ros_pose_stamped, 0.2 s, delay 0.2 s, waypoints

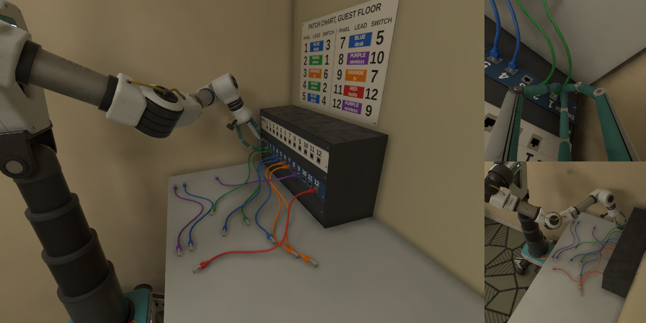R 691 188 920, 42 7 -91, -15 99 0, 2, tips 0 -15 198, 3 -2 199, -3 -1 199. Base. Camera 395 -685 1262, 22 89 -40, 96 -27 -6
pose: {position: {x: 0.6912, y: 0.1880, z: 0.9200}, orientation: {x: -0.075, y: 0.973, z: 0.017, w: 0.216}}
gripper: {position: 0.0021}
thumb: {thumb_x: 0.0000, thumb_y: -0.0152, thumb_z: 0.1976}
index: {index_x: 0.0031, index_y: -0.0022, index_z: 0.1988}
middle: {middle_x: -0.0032, middle_y: -0.0008, middle_z: 0.1994}
base: {forward: 0.0000, left: 0.0000, turn_left: 0.000}

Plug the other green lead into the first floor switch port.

pose: {position: {x: 0.6912, y: 0.1880, z: 0.9200}, orientation: {x: -0.075, y: 0.973, z: 0.018, w: 0.216}}
gripper: {position: 0.0474}
thumb: {thumb_x: 0.0000, thumb_y: 0.0089, thumb_z: 0.1874}
index: {index_x: -0.0344, index_y: -0.0198, index_z: 0.1771}
middle: {middle_x: 0.0340, middle_y: -0.0198, middle_z: 0.1769}
base: {forward: 0.0000, left: 0.0005, turn_left: 0.000}
